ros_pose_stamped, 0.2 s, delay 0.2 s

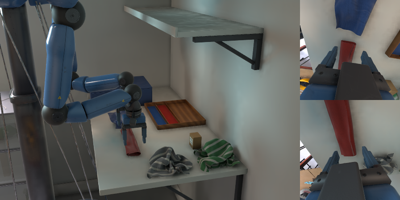R 310 -178 58, 0 0 -100, 99 -10 0, 74. L 326 18 60, 0 1 -100, 100 -8 0, 76. Base. Camera 14 -1373 709, 28 89 -35, 95 -30 -1
right_pose: {position: {x: 0.3104, y: -0.1777, z: 0.0580}, orientation: {x: 0.742, y: 0.671, z: 0.003, w: 0.000}}
right_gripper: {position: 0.0742}
left_pose: {position: {x: 0.3265, y: 0.0180, z: 0.0604}, orientation: {x: -0.733, y: -0.680, z: -0.002, w: 0.003}}
left_gripper: {position: 0.0761}
base: {forward: 0.0000, left: 0.0000, turn_left: 0.000}

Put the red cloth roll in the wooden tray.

right_pose: {position: {x: 0.3108, y: -0.1797, z: 0.0585}, orientation: {x: 0.736, y: 0.677, z: 0.003, w: 0.000}}
right_gripper: {position: 0.0772}
left_pose: {position: {x: 0.3259, y: 0.0135, z: 0.0603}, orientation: {x: -0.733, y: -0.680, z: 0.000, w: 0.002}}
base: {forward: 0.0001, left: 0.0001, turn_left: 0.000}
